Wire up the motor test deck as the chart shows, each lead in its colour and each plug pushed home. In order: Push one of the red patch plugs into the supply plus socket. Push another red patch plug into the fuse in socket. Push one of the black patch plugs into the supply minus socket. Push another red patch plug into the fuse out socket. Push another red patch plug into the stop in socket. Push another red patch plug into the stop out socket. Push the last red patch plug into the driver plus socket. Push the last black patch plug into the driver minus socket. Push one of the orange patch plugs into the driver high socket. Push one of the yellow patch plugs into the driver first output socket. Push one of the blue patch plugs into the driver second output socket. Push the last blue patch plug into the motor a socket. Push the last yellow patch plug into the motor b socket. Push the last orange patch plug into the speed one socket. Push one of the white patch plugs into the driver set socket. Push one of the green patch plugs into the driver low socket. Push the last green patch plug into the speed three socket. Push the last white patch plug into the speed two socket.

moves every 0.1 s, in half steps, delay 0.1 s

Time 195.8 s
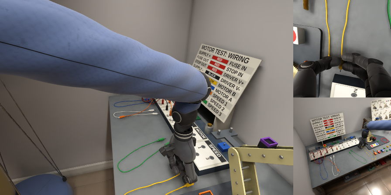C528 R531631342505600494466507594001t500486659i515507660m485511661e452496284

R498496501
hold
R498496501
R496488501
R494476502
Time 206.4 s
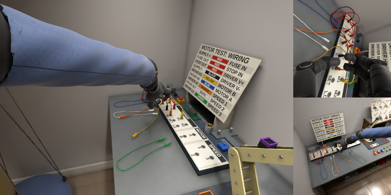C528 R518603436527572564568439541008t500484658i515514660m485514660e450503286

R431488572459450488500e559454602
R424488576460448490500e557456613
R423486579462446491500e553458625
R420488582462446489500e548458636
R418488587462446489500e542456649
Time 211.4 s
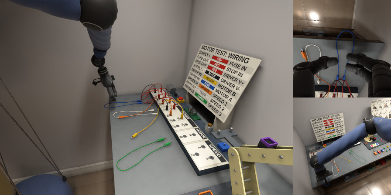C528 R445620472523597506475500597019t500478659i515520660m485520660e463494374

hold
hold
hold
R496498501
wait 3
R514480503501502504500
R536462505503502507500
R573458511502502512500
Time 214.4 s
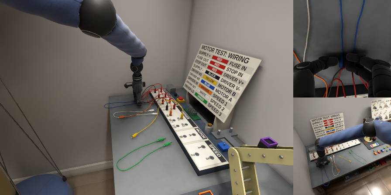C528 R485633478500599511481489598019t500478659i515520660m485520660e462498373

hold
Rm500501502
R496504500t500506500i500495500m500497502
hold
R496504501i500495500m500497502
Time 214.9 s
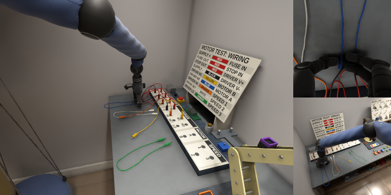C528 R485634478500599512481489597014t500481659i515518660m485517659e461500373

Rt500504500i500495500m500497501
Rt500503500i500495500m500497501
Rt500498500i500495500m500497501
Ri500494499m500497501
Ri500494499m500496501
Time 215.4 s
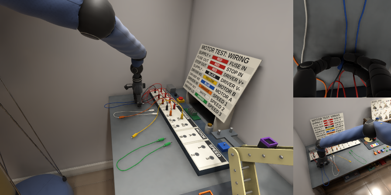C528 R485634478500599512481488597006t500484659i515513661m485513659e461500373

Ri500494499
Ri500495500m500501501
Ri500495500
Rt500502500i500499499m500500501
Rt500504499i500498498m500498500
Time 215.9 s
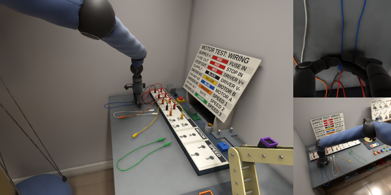C528 R485634478500599512481489598004t500482658i515507661m485511659e461500373

hold
Ri500497498m500497499
hold
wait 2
R489498498e501494508
R478492498e503494501
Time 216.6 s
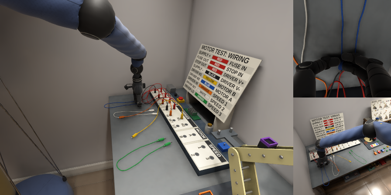C528 R485634478500599512481489598003t500483658i515507660m485511659e461500373

R462484495
R451476491t500504498
R452452482506498500500i500496498
R459432473513498499500t500505498m500496498e521472421
R466424462522500500500e523464386
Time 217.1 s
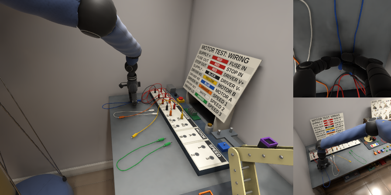C528 R476629476500599513480488597002t500484658i515507660m485511660e463497366

R463428459530502501500t500505498i500495498m500495498e514474359
R459432456536502503500t500506497i500495497e501494341
R457430455536504505500i500494497m500494497e489500339
R456424448537506507500t500507497m500493497e479502334
R455422444538508509500t500508496i500493496e466504335
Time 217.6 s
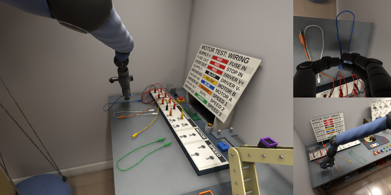C528 R467610465500593537483463591002t500484658i515507661m485511660e467492331

R455416438537508513500m500493496e455504333
R454414432539510517500t500509496i500492496m500492496e443498331
R457414429538512522500t500509495e435496337
R459414421539514524500t500510495i500492495m500491495e425490338
R465412415539516528500
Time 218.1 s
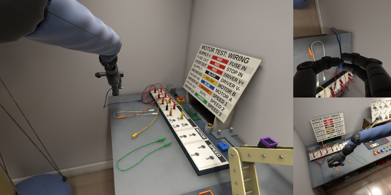C528 R457591451496579562494438578001t500485659i515506661m485511661e456491289

R474412411539518534500t500511494i500491494m500490494
R487418404539522541500
R504428404538526543500
R526442406538528548500t500512493i500490494m500489494
R549462415537530550500e427482423
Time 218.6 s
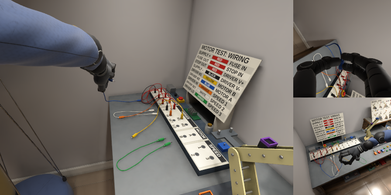C528 R451567425490550586532420551001t500485659i515506661m485511661e434485252

R574484424533534552500t500513492i500489493m500488493
R591502437529536549500
R605522449526536546500
R611536459523536543500t500514491i500488492m500487492
R613546471521536537500
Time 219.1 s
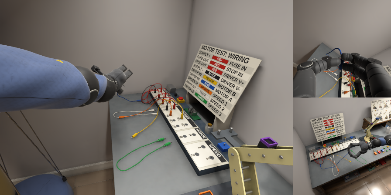C528 R471563408501525597575436516001t500485659i515506661m485511661e422486240

R612554480519536533500e507560529
R613558487518536530500t500516491i500487492m500486492e511566539
R611560494516536526500e508574544
R606564498516538524500t500516489i500486491m500485491e506580549
R605566500515540522500e506584555
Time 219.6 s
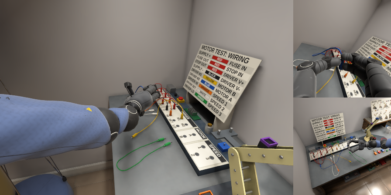C528 R502577403524513596591462483000t500486659i515506661m485511661e423501248

R604566503516540520500t500517489i500485491m500484491e505588562
R603570505515540518500
R602574510517544515500
R601576511516548513500
R592576512516554509500e487614606
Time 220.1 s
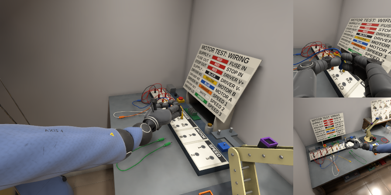C528 R530595404552507585585483450000t500486659i515506661m485511661e424523265

R580572512516552507500e486608613
R556564511512538504500e487584599
R536548503504522500500
R518526502
R504508500
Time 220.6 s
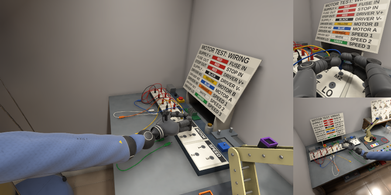C528 R548611406576503565565495424000t500486659i515505661m485511661e421544287

Rt500516490i500487491
R497498499500502500500t500513492i500489493m500487493
R499498503
R506502510501500502500
R513506517499500503500
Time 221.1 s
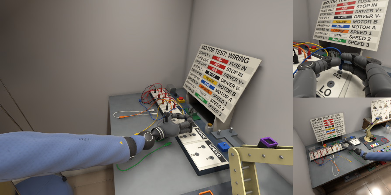C528 R550614407578502563563495422000t500486659i515505661m485511662e421546289

R511508513499500503500
R502508506
R497508499
R496508500
Rt500514492i500488492m500486492
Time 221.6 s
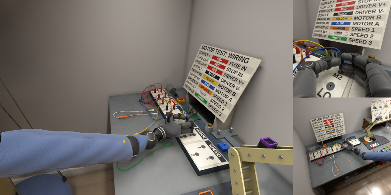C528 R552617409578504563563496423000t500486659i515505661m485511662e421547293

Rt500515490i500487491m500485491
Rt500517489i500486490m500484490
Rt500518489i500485490m500483490
R496502501
R496506501
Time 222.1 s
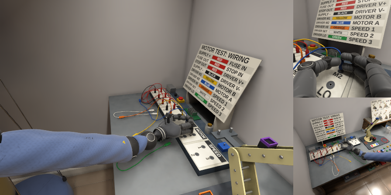C528 R552617409578504563563496423000t500486659i515505661m485511662e421547293

R498512501
R498514501
R496516501
R496520501
R498524501
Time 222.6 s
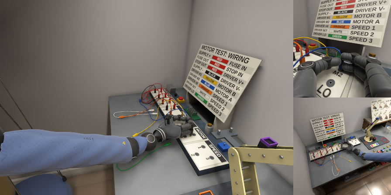C528 R552619409578503563563496423000t500486659i515505661m485511662e421548295

R498522501
R496526501
R496528501
hold
hold
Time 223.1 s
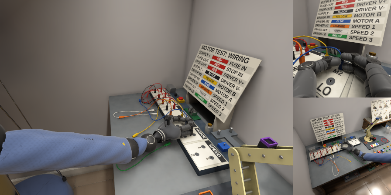C528 R552620409578503563563496422000t500486659i515505661m485511662e421550297

R496514501498500501500e503502503
R496502501500500500500e504498499
R496498501t500512492i500492493m500489493
Rt500502497i500504497m500500496
R496496501t500494500i500512499m500508498
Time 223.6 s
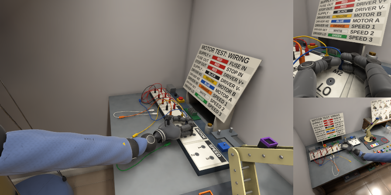C528 R552620409578503563563496422000t500486659i515505661m485511662e421549295

R494492502t500493500i500513499m500509499
R490484495t500493501i500512500m500509500
R481472490t500498500i500505500m500503500
R474462482t500499499i500503500m500502500
R468456478
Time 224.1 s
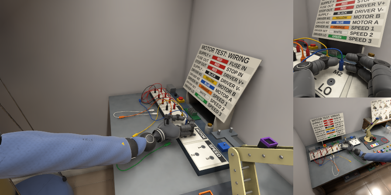C528 R551618408578503563563496422017t500479659i515519660m485520660e420547292

R468454478t500499500e494476451
R469456480e496476456
R480472486
R490490497
hold
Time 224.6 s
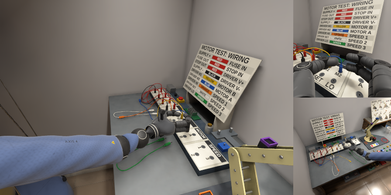C528 R543608402578503563563496422019t500478659i515520660m485520660e419541279

hold
R490480508493500494500
R481466518484500487500
R468460534468500478500
R458464546452500471500e522472491
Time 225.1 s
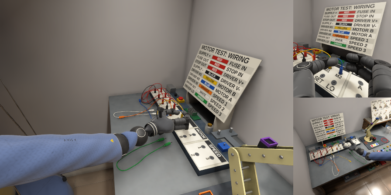C528 R542605404578503563562489423019t500478659i515520660m485520660e419540278

R451464555443498468500
R448470559440498472500
R446478561439498476500
R445478562438496477500e530474510
R446482561438492479500e534472515
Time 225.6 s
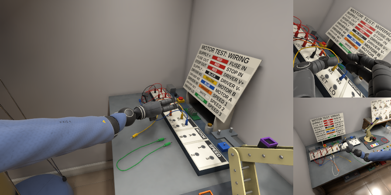C528 R531598415579511560555444438019t500478659i515520660m485520660e424534277

R448484561436490480500e535474519
R448488559435488482500e534476521
R449486556436488484500e537474524
R452488553439486487500
R454490554437482488500
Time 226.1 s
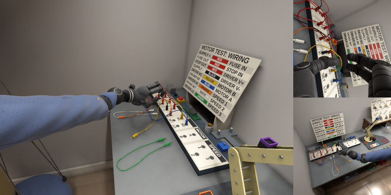C528 R516595432578530554542410489019t500478659i515520660m485520660e433527282

R457490549438478490500e542466531
R457492549437476492500e545460534
R460492546440474493500e544462537
R460494546440472493500e542466542
R463496542441468497500e538470543
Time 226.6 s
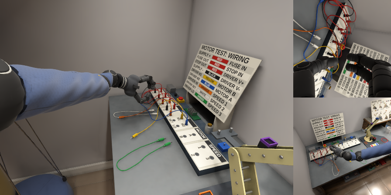C528 R505594444573549547528416546019t500478659i515520660m485520660e443520292

R465496542444466498500e533476547
R468496538444464500500e530484555
R467498536445462502500e529490564
R471498535446460504500e529492575
R472500532448458505500e529490581
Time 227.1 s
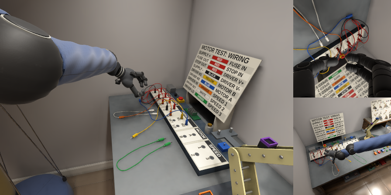C528 R496594453564566540505445583019t500478659i515520660m485520660e452513305

R475498529449456507500e533480586
R475500529452454508500e535472590
R478502526454454509500
R476502526455450511500
R479502523458450512500
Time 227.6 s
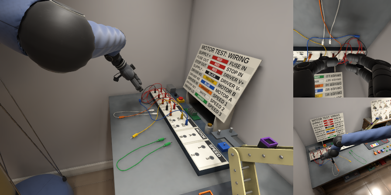C528 R489595461549581531468485593019t500478659i515521660m485521660e460508325

R481502522460448513500
R482504520463446514500
R481504518468446517500
R481504518470444518500e515458567
R485504517472442517500e520434569
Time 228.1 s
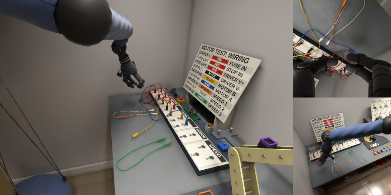C528 R484597466528594518424510564019t500478659i515521660m485521660e465498343

R486504514475440518500e518432570
R488504513478442521500e515430567
R491504510483442522500e510442565
R493502509486446520500e502468561
R492510507489456517500
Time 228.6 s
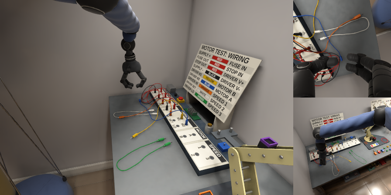C528 R480599469506600507401505514019t500478659i515521660m485521660e469482360

R491514505494472511500
R493510505498486505500
hold
hold
hold
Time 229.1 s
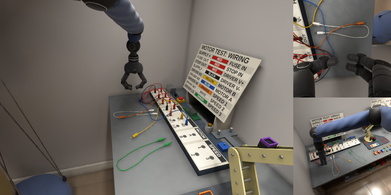C528 R479602470496600502401497490019t500478659i515520660m485521660e468481366

R504498516498500501500
R512504532498498501500
R520526552500496500500
R526550561499496498500
R526564561499496498500
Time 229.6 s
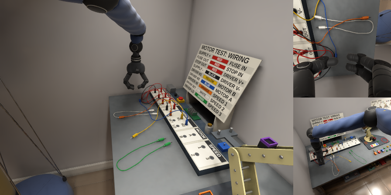C528 R482606478495600502401495488019t500478659i515521660m485521660e466482374

R525566555501496497500
R517558538501496497500
R509544522
R504522509
hold
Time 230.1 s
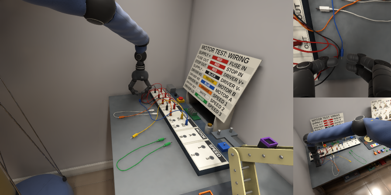C528 R487621488495600501401496485019t500478659i515520660m485521660e458490392

hold
hold
R499502481
R501506463
R504514449
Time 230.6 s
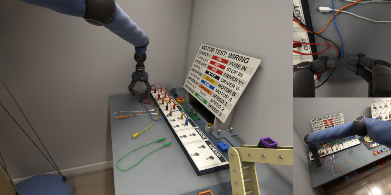C528 R488622485496600501401497486019t500478659i515520660m485521660e458491391

R502522450
R501532457
R500536468
R499534485
R498530494
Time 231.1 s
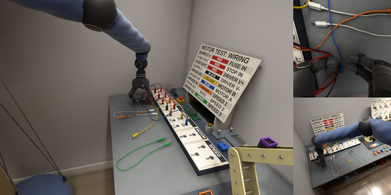C528 R489630475496600502401496485019t500478659i515520660m485521660e461495381

R497520499
R498512501
R496504512
R494500524
R494498530
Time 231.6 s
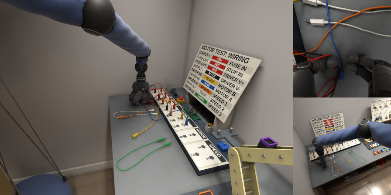C528 R489634476496600502401496485019t500478659i515521660m485521660e459498383

R494498530
R493498531
R492498529
R496500517
R497502508
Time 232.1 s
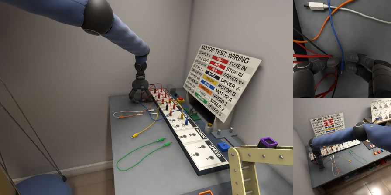C528 R488634483496600501401496486019t500478659i515521660m485521660e456499391

hold
hold
Rt500504501i500496500m500496500
Ri500495500m500495500
Rt500504500
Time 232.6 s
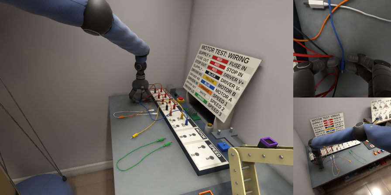C528 R488635484497600502401497486016t500480658i515519660m485519660e456499392

Rt500504500i500495500m500495500
Ri500495500m500495500
Rt500503500m500495500
Rt500504500i500495500m500495500
Rt500499500i500495500m500501500
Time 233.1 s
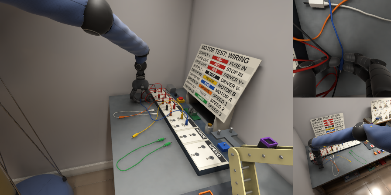C528 R488635484497600502401497486006t500484659i515512660m485513660e456499392

Ri500495500
Ri500495500
Ri500495500
Ri500495500
Rt500503499i500499499m500498499
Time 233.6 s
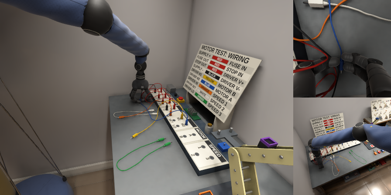C528 R488635484496600502401497485005t500482658i515506661m485514660e455499392

Rt500505499i500499498m500497499
Ri500499498
Rm500497499
hold
hold
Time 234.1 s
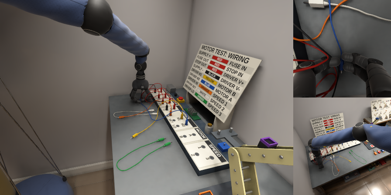C528 R488635484496600502401497485004t500484659i515507660m485513660e455499392

R493494498m500497499e498498507
R486486497e504492499
R477478496i500497499e508488486
R469474493m500497499
R453468490
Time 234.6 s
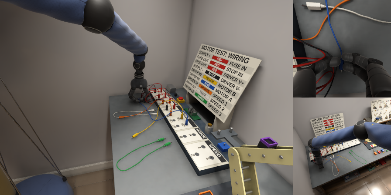C528 R485632483497600502401497485002t500485659i515507660m485512660e457497390

R446468487t500503498
R461476494i500496498
R484490498
Rt500504499
Rt500504498m500497498
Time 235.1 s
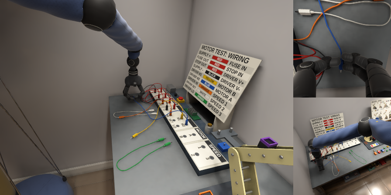C528 R477627481497600502401497485002t500485658i515507661m485512660e460495383

Rt500505498i500495497m500496498
R498490501
R499480498500502500500t500506497i500494497m500495498
R505462492501508497500
R511450483505518496500m500494497
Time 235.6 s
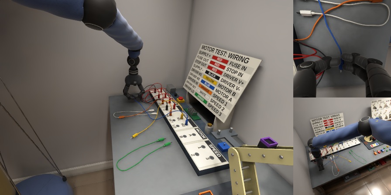C528 R477625481496600502401496486001t500485658i515507661m485512660e461494382

R517452476510536492500t500507496i500493496
R517466472513552489500t500508496m500493497
R518474469515560488500i500492496
R522476468518562486500
R527476464521562488500t500509495i500491495m500492496
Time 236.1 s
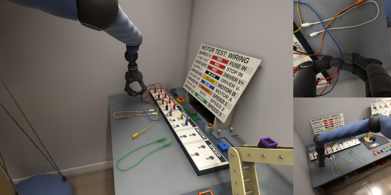C528 R483615474508599511404504527001t500486659i515507661m485512661e465493365

R527478459522560491500e500518406
R532478455527560492500t500510494i500491494m500491495e496520401
R533480453528560494500e489526399
R536482448530560495500t500511494i500490494m500490495e483530395
R536482450531556497500
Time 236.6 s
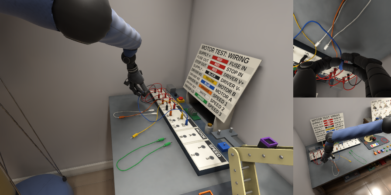C528 R491610464522595522429500570001t500486659i515506661m485512661e465498340

R539486444533556498500t500512493i500489493m500490494
R540484444536556499500
R542486441539554500500t500513492i500488493m500489493
R542486441539552500500e460528397
R543490439541552501500e457524399
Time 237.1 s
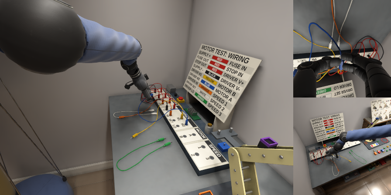C528 R504605449538585535477472593000t500486659i515506661m485511661e459506313

R545490440544550502500t500515491i500488492m500488493
R545492438545548504500
R545494438547546505500
R545496438550544507500t500516490i500486491m500486492
R546496435550544507500e447524428
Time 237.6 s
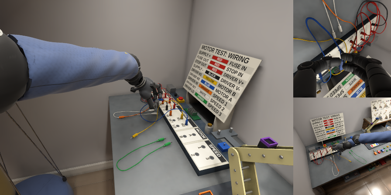C528 R516603435550574544516442580000t500486659i515506661m485512661e447512290

R546496437550542508500e450522438
R543496440552540508500t500517489i500485491m500485491e449526447
R542500441555538509500
R543502440556536511500
R542504443556532513500
